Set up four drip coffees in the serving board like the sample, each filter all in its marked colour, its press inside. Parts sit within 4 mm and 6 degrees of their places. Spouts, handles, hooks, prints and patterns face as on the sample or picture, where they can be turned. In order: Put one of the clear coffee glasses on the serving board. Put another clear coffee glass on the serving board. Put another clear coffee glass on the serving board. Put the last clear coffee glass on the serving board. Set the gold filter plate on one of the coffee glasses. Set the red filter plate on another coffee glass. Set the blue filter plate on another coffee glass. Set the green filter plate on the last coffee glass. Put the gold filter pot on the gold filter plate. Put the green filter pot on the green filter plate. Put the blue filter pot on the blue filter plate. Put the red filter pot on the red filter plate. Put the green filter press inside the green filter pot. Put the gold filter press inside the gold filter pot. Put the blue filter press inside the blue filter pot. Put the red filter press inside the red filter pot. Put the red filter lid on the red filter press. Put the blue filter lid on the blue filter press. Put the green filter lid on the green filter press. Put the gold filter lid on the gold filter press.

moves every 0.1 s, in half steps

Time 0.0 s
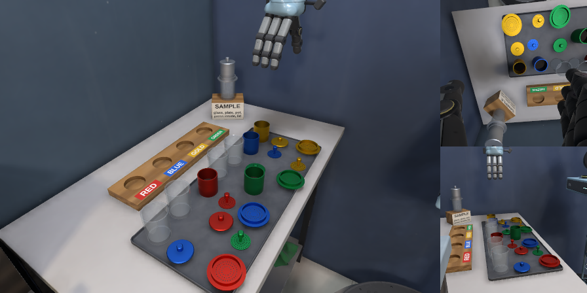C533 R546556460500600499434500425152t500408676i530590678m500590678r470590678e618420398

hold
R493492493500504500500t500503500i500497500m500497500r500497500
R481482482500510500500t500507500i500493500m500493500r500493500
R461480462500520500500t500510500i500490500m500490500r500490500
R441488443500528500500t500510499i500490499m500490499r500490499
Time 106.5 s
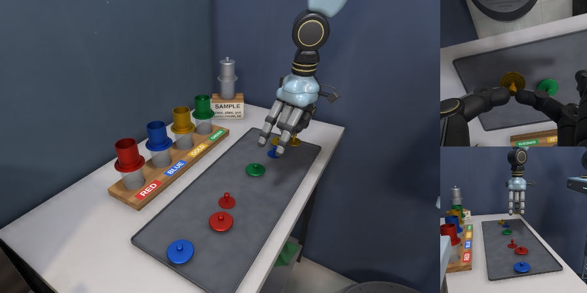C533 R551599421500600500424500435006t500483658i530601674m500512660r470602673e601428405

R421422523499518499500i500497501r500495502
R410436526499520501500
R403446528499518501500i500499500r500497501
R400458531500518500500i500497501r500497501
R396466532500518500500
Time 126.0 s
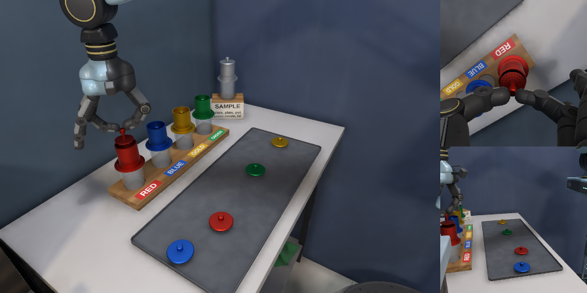C533 R439583399500600499405499468006t500483658i530595676m500512660r470595676e544467391

hold
R500504500
R500508500
R500516500
R500522500
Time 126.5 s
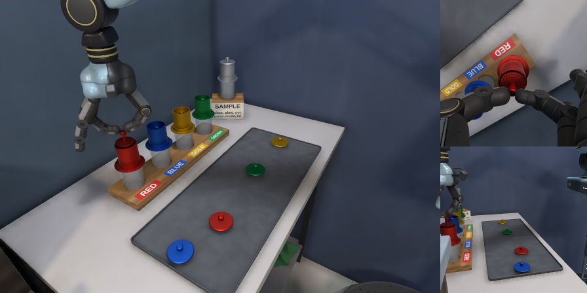C533 R439585399500600499405499468006t500483658i530595676m500512660r470595676e544467391

R500530500
R500534500
R500530500
R500520500
R500510500
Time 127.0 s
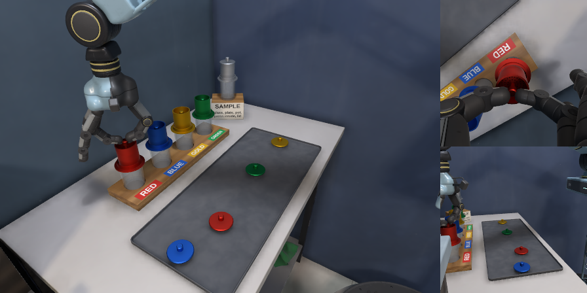C533 R439592399500600499405499468006t500483658i530595676m500512660r470595676e542471391

hold
hold
hold
Rt500505497m500493496
Rt500502499m500497499
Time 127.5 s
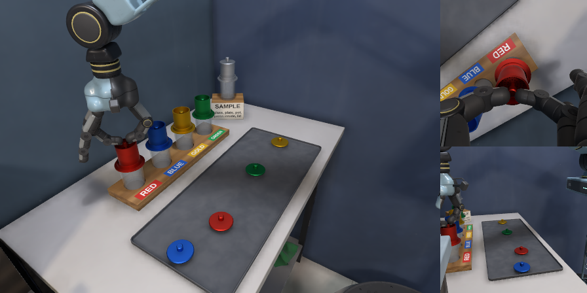C533 R439592399500600499405499468006t500483658i530595676m500512660r470595676e542471391

Rt500499500m500501500
hold
Rt500498500
Rt500497500i500510495m500504500r500510495
Rt500494500i500519489m500507500r500519490
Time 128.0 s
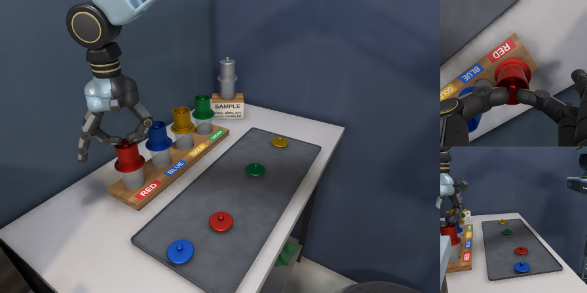C533 R439592399500600499405499468011t500480658i530601674m500515660r470600674e542471391

Rt500496500i500519488m500507500r500522486
Ri500516489
Ri500511492r500509492
Ri500508494r500511491
Ri500505496
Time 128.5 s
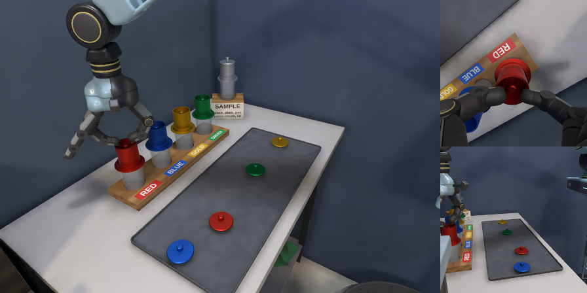C533 R439592399500600499405499468020t500477658i530622659m500520660r470619662e542471391

R501496501
R504480499
R513464493500502500500
R542462477500508500500r500501499
R573474460500512500500
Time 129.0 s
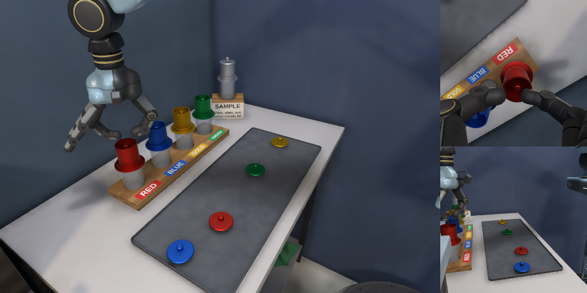C533 R444587396499600499404499471020t500477658i530624657m500520660r470624658e545465390

R596490448500514500500e555422481
R601500442500514500500e555426478
R604508442499516499500
R604512442499516499500
R604520442499516499500
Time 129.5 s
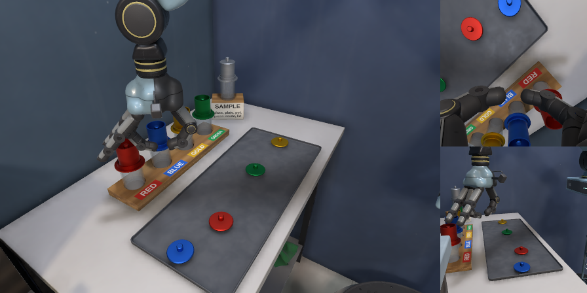C533 R469588382499600500401499484020t500477658i530624657m500520660r470623658e559447384

R603528444500514497500
R598540445500514497500
R591550447499514499500
R583566453499516499500
R572580461499516499500
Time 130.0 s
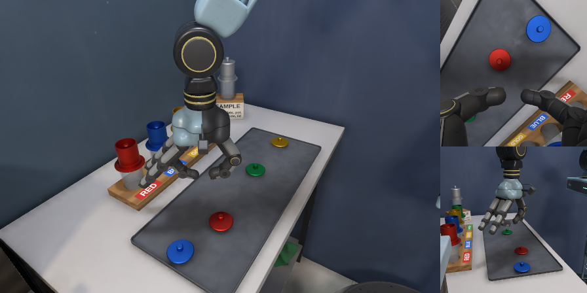C533 R492600369499600499400499498020t500477658i530624657m500520660r470623658e564439376

R555590470499514499500
R537592480500512500500
R520578488500510500500
R508558494500508500500
R503530500
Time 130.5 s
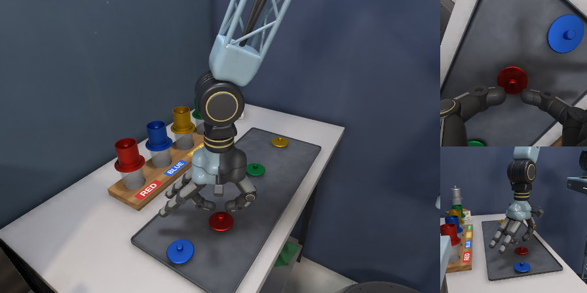C533 R499618365499600499400499507020t500477658i530624657m500520660r470623658e555447372

hold
hold
hold
hold
R500512500t500504500m500496500
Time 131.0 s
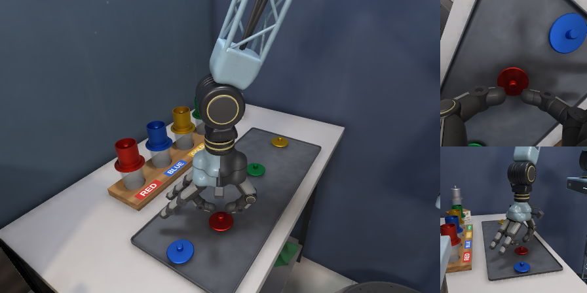C533 R499620365499600499400499507020t500477658i530624657m500520660r470623658e554448371

R500526500t500505500m500494500
R500530500t500505500
R500522500t500504500m500494500
Rt500504500m500494500
Rt500504500m500494500
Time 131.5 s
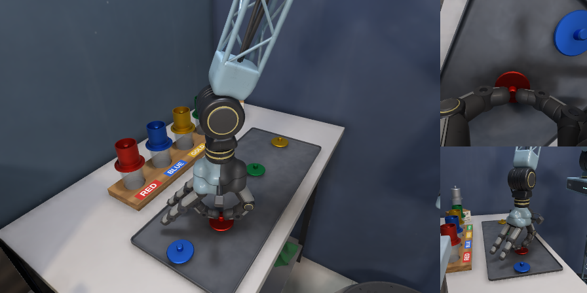C533 R499625365499600499400499507006t500483659i530624657m500513661r470623658e551451371

Rt500500499m500498499
Rt500502497i500498502m500495496r500499500
Ri500496504r500497502
Rt500505498i500494505m500494497r500496503
R500500500t500505498i500494505m500493497r500498502
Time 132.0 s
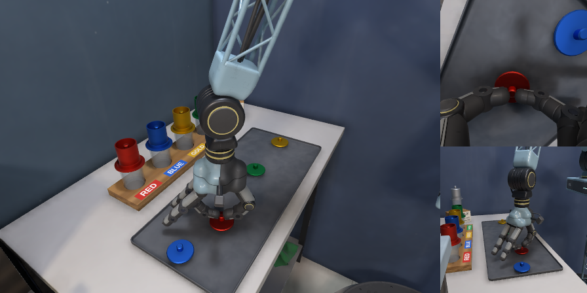C533 R499625365499600499400499507006t500482658i530620662m500512660r470615665e551451371

R500496500t500506497i500494505m500492496r500499501
R499480501500498500500i500492506m500491496r500499501
R499458501500496500500t500506497m500490495r500498502
R494430506500492500500t500507496r500497502
R487412507500490500500i500495503m500489494r500496502
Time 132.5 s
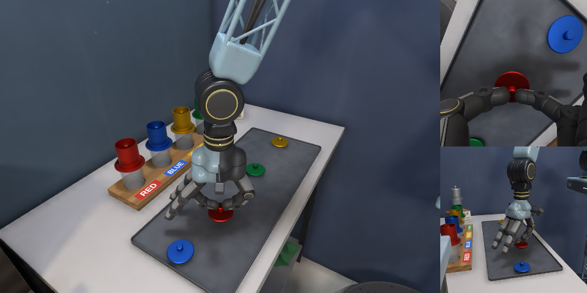C533 R499617365499600499400499504006t500482659i530611668m500512661r470611668e555447372

R475400514500488500500i500494504r500498501
R462400522501488499500i500493504
R447406532501486499500i500494503r500503498
R432418537499486499500
R421432546499486499500i500495502r500504498
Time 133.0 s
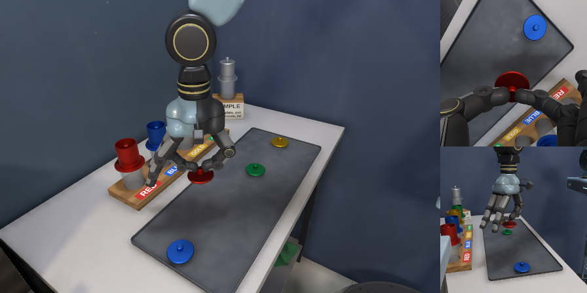C533 R486592372499600499400499492006t500482659i530602673m500512661r470605672e566438376

R416444549500486500500i500494503
R409456550500486500500
R404464552500488500500i500496502r500500499
R403476556500488500500i500497501r500498501
R403484556501486501500r500496502
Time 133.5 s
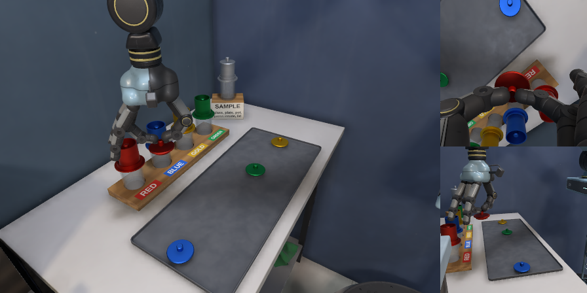C533 R463582385500600499402500480006t500482659i530595676m500512661r470606671e559446384

R402490555501486501500r500494503
R403494553501486501500
R413502549501488501500r500495502
R427508540500490503500r500495502
R451514527500494503500r500495502
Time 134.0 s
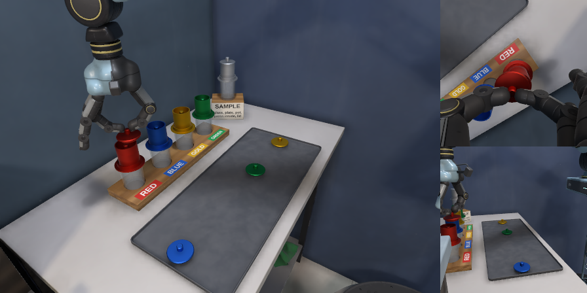C533 R441582397500600499405500470006t500482659i530594676m500512661r470598675e547463390

R472518517501496501500
hold
R497504500
hold
R501500501
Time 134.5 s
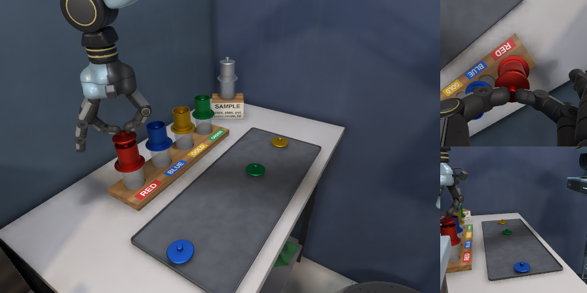C533 R439585398500600500405500469006t500482659i530594676m500512661r470595676e544467391

hold
hold
R499504499499500501500
R497508497496500501500
R499514499
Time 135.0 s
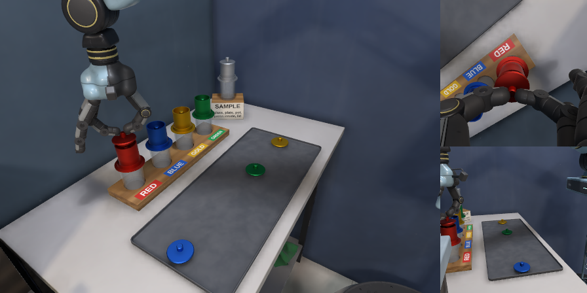C533 R438586398499600498405499469006t500482659i530594676m500512661r470595676e544468391

R500518500
R500518500
R500512500
R499504501
hold
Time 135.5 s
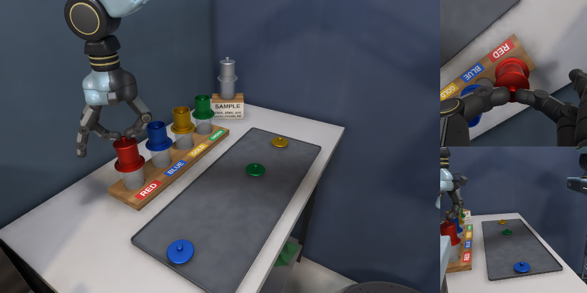C533 R438589398499600498405499469006t500482659i530594676m500512661r470595676e543469392

R500500500
hold
hold
Rt500504498m500494497
Rt500500499m500499500
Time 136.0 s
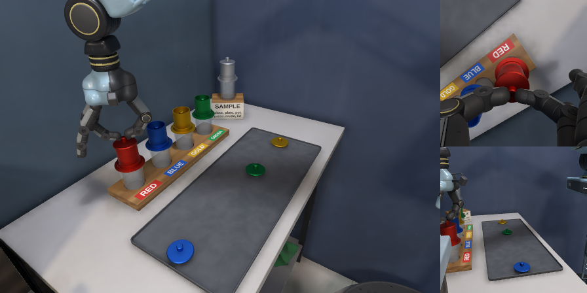C533 R438589398499600498405499469006t500482659i530594676m500512661r470595676e543469392

Rt500499500m500501500
hold
Rt500498500m500502500
Rt500497500i500510495m500505500r500510495
Rt500494500i500519489m500508500r500519489
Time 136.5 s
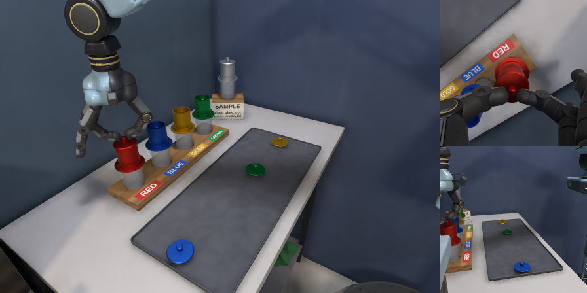C533 R438589398499600498405499469012t500480658i530600674m500515661r470601673e543469392

Rt500496500i500520488r500520488
Rt500498500i500518488r500517488
Ri500513491r500511492
Ri500508494r500507494
Ri500504497m500500499r500504497
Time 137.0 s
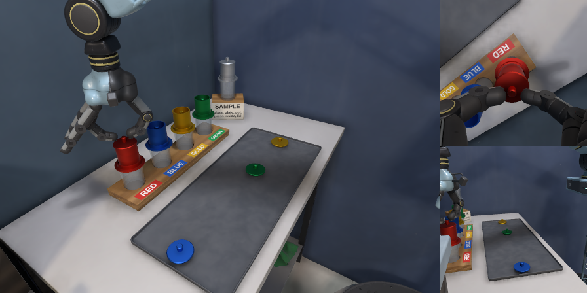C533 R438589398499600498405499469020t500477658i530624658m500520661r470623659e543469392

R501488499r500502498
R504470496
R518462476i500501499
R539470446r500504496e528450483
R557486419i500502498r500505496e534442471
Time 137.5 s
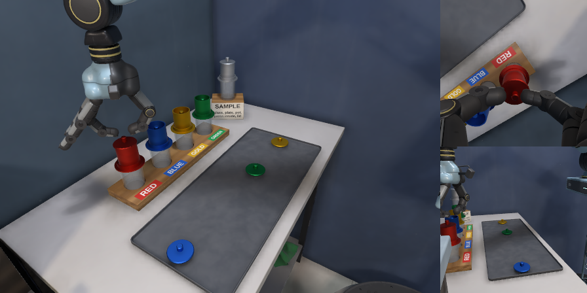C533 R443583391499600498405498469020t500477658i530623659m500520660r470621660e546463390

R566496407e535440464
R568506405501498499500e531446460
R570512403r500501499
R570522403
R567528406
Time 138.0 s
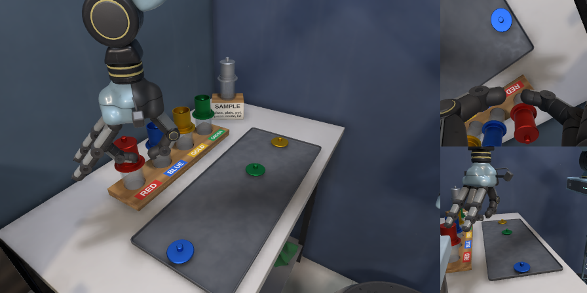C533 R460586368499600499405499468020t500477658i530623659m500520660r470625657e554450380

R564540409
R561552415
R556568423
R549582433
R536594449
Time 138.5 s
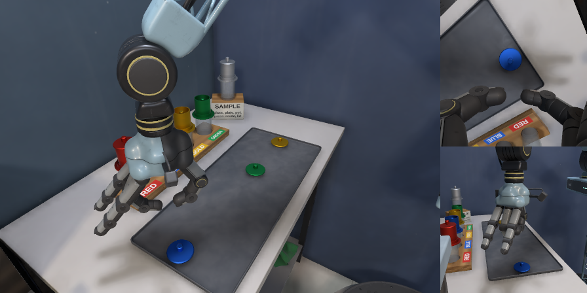C533 R473600350499600499405499468020t500477658i530623659m500520660r470625657e553448370

R524598464500500500500
R514588480
R510570490
R504544499
hold
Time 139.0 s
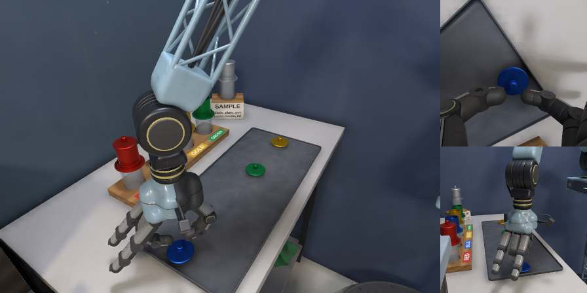C533 R477620345500600499405499468020t500477658i530623659m500520660r470625657e544458366

R500504500
hold
hold
R500512500t500502499i500502498m500499500
R500524500t500505499m500495500
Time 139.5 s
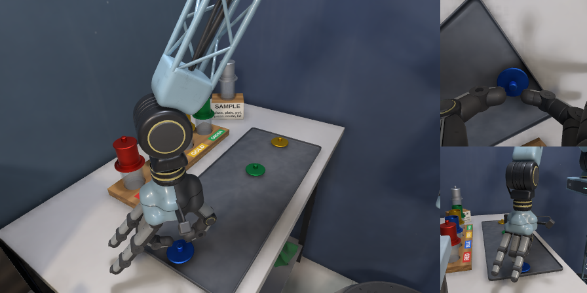C533 R477620345499600499405499468019t500477658i530623659m500520660r470625657e544458365

R500528500
R499520501t500504500m500495500
R501510501t500503500m500495500
Rt500503500m500495500
Rt500504500m500495500
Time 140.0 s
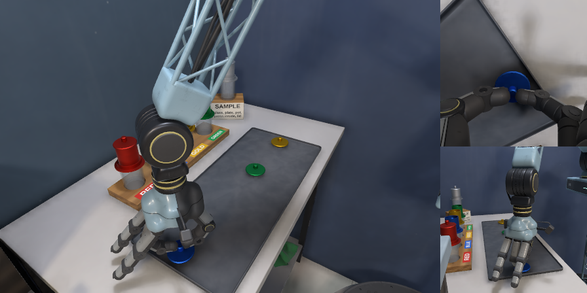C533 R477625345499600499405499468006t500483658i530622660m500513660r470625657e542461365

Rt500499500m500499500
R500500500t500502498i500502498m500496497r500498502
Rt500504497i500498502m500493495r500494505
Rt500503498i500495504m500495497r500493506
R500496500t500505498i500494504m500493497r500492506
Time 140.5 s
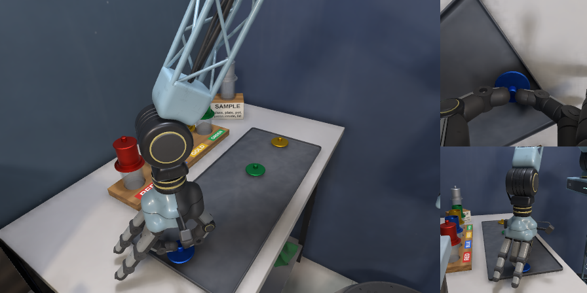C533 R477625345499600499405499468006t500482658i530617664m500512660r470619662e542461365

R500478500t500505497i500495504m500492496r500492506
R500454503500502500500t500506497i500497502m500491496r500492506
R499424507i500499501m500490495r500492505
R496404516500504500500t500507497i500498501r500492505
R492394528t500507496i500496503r500492505
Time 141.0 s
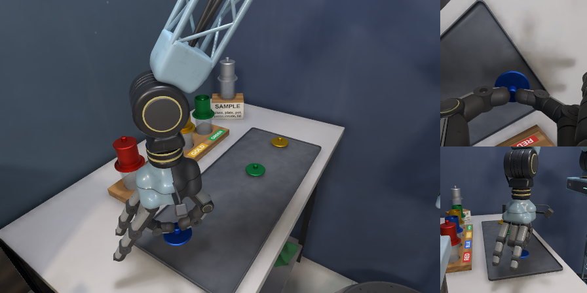C533 R476609346499600499405499470006t500483658i530610669m500512660r470607670e548453366

R489392543501504499500r500492505
R484398560500504500500i500496502r500493504
R478406574499504499500i500499500r500496502
R475422588499504499500
R470434596500504497500i500496502r500498501
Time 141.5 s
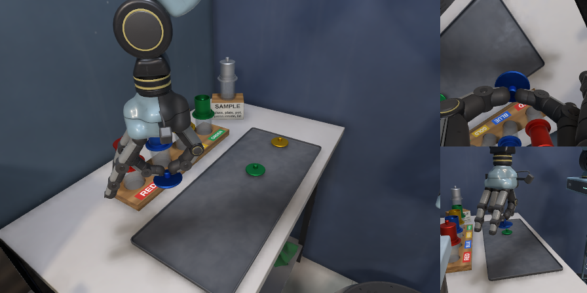C533 R471586363499600499404499473006t500483658i530607670m500512660r470599675e560443375

R470448602501506499500i500493504r500498501
R467458608
R469470615500504500500i500495502
R467478616500504500500
R467486616500504500500i500497501r500499500
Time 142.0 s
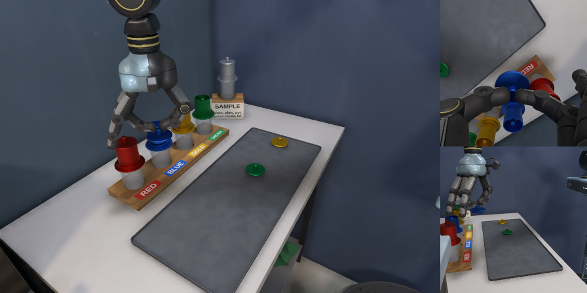C533 R463577391500600499403500477006t500483658i530598675m500512660r470597676e561445386

R466490615501504501500i500496502
R466496615501504501500
R466504612501504501500r500498500
R473520596500504500500
R478536577500504500500
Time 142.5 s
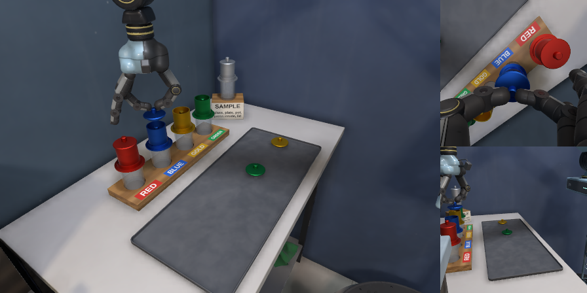C533 R455579417500600499402500480006t500483658i530594677m500512660r470594676e557455398

R488540547
R492534523
R497520506
hold
hold
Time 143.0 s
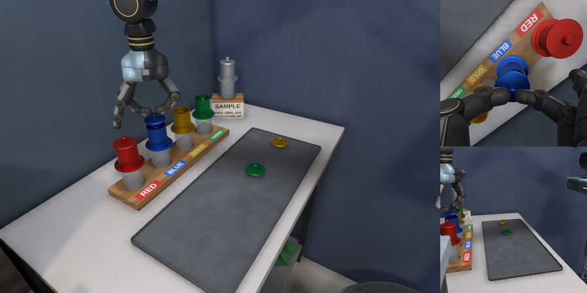C533 R453585422500600499402500480006t500483658i530594677m500512660r470594676e554461401

hold
R500504500503500500500
R500508500
R499514499
R500518500e496512510
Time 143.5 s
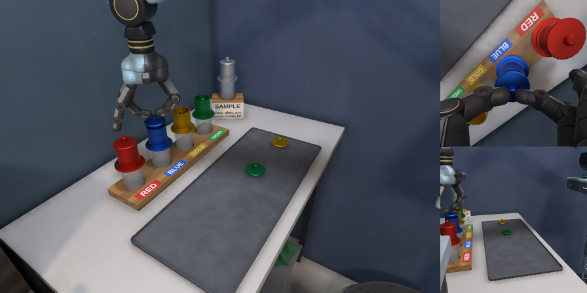C533 R453587422500600500402500481006t500483658i530594677m500512660r470594676e553461401

R501518501
R501514501
hold
hold
hold
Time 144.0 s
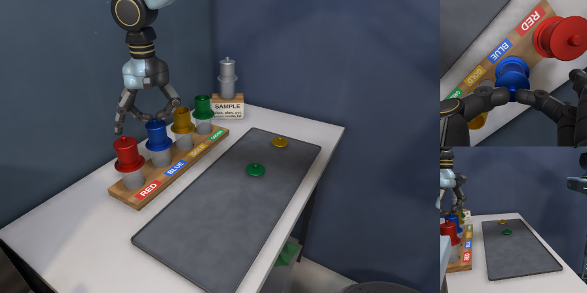C533 R453589422500600500402500480006t500483658i530594677m500512660r470594676e553463402

hold
Rt500503498m500495497
Rt500500499m500499500
Rt500499500m500501500
Rt500499500
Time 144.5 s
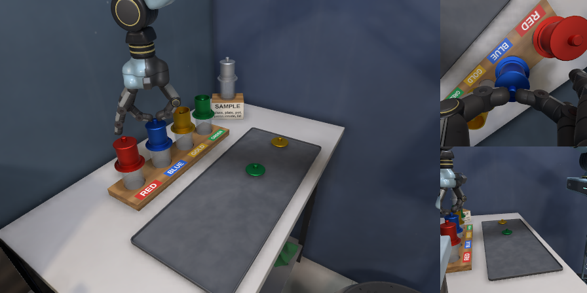C533 R453589422500600500402500480006t500482658i530594677m500512660r470594676e553463402

Rt500498500m500502500
Rt500496500i500514493m500506500r500513494
Rt500494500i500517491m500508500r500520489
Rt500497500i500517490m500506500
Ri500514490r500515490
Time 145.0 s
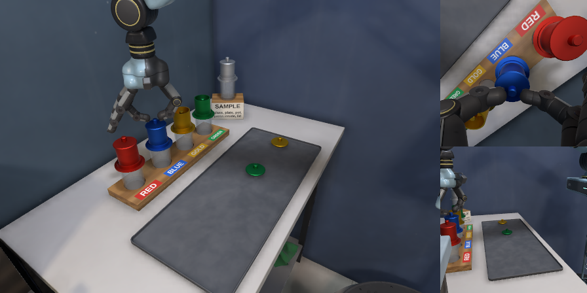C533 R453589422500600500402500480019t500477658i530612667m500520660r470613666e553463402

Ri500512491r500511492
R501490499i500510492r500509493
R504470499
R523456497i500503497r500503497
R555456495
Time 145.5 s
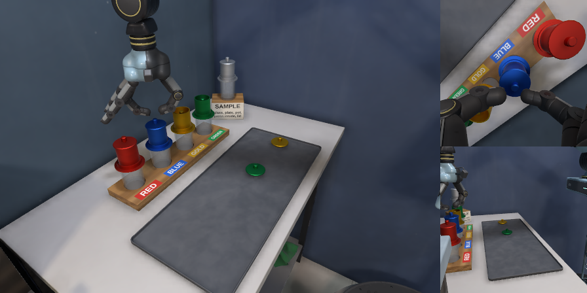C533 R456583422500600500402500480019t500477658i530623659m500520660r470623658e555459401

R586470492r500501499
R606484489i500504497
R613498488
R614508486i500502498
R614514489i500501499
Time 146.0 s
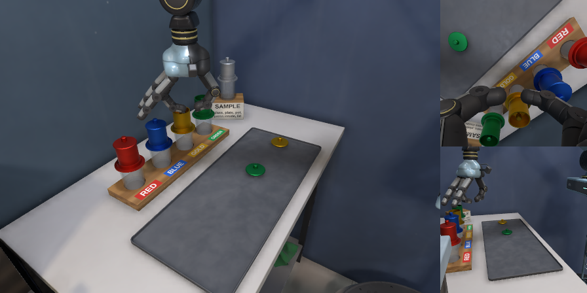C533 R482581419499600501402499480019t500477658i530625657m500520660r470624657e571443399

R614518489
R612526489
R609536489
R603548489
R596560491
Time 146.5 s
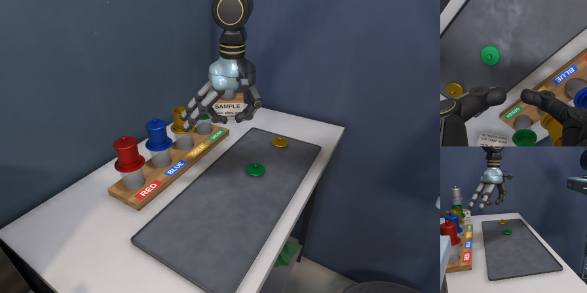C533 R510590416499600500402499480019t500477658i530625657m500520660r470624657e583434397

R585574491499500499500
R572588492
R555596495499500499500
R537596497
R520584497
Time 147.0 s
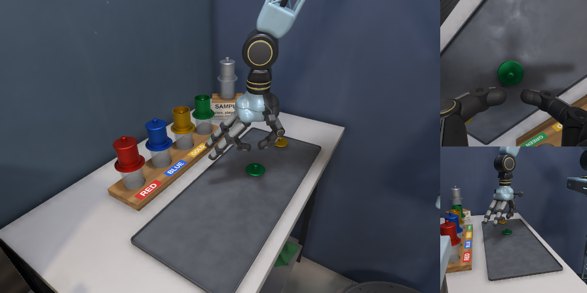C533 R524612415500600499402500481019t500477658i530625657m500520660r470624657e578439402

R510566498
R504542499
hold
R500504500
hold
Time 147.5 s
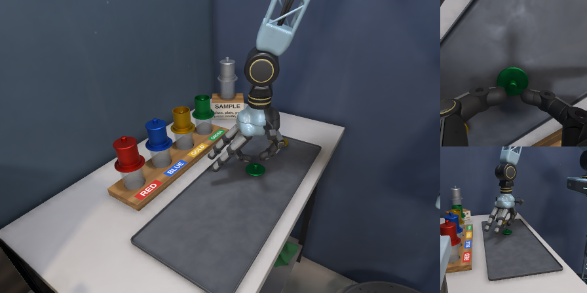C533 R525620414500600500402500481019t500477658i530625657m500520660r470624657e572445404

hold
R500512500t500504500m500496500
R501524499t500505500m500495500
R501528499t500505500m500495500
R501522501t500504500m500494500
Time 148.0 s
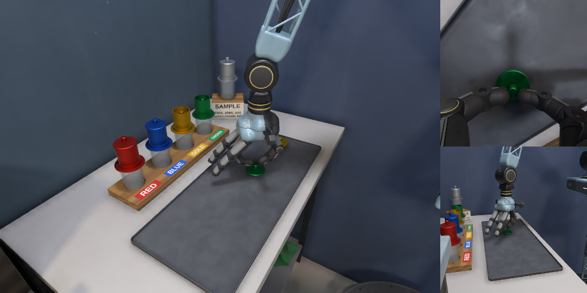C533 R525624414500600500402500481010t500482658i530625657m500515660r470624657e569447405

Rt500504500m500494500
Rt500504500m500494500
R499500499t500500499m500498499
Rt500502497i500496503m500495496r500496503
Ri500493506r500494505
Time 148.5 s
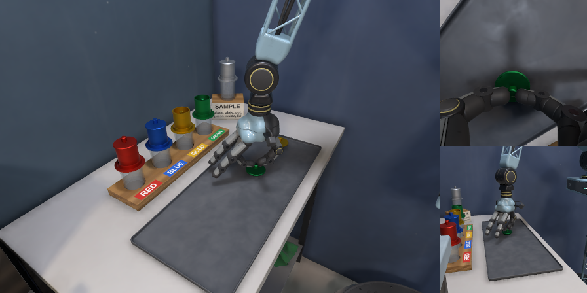C533 R525625414500600500402500481006t500483658i530622659m500512660r470622659e568448405

Rt500504498i500493506m500494498r500494505
Ri500493506m500494498r500494505
R500496500t500505498i500492506m500493497r500493505
R500480500t500506497i500493505m500492496r500492506
R499458501i500494504r500492505
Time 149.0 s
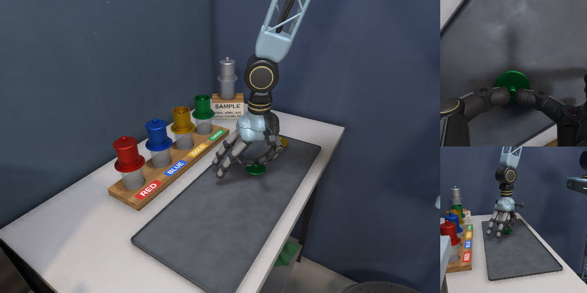C533 R525622414500600500402500481006t500483658i530611667m500512660r470612667e569447405

R497432506t500507496i500493504m500491495r500492505
R493414513i500493504m500490495r500492505
R485402524i500492504r500492505
R475400534i500492504r500492504
R464406548i500492504r500493503
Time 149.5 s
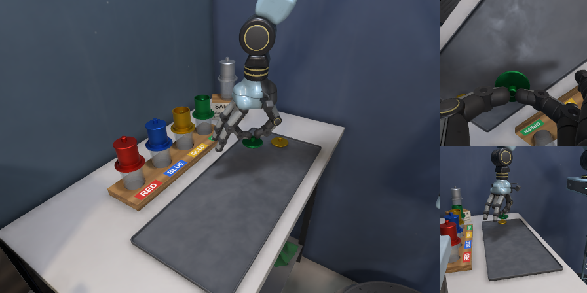C533 R521600420499600500402499480006t500483658i530600674m500512661r470599674e583436402

R454416561i500494503r500494503
R446430573
R443442578
R439456583
R434466587
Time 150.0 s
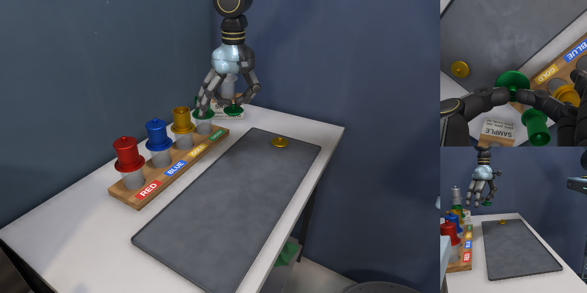C533 R507585438500600499402500480006t500483658i530596676m500512661r470595676e587436407

R433476588
R432482590
R432488590
R433494588
R441502580
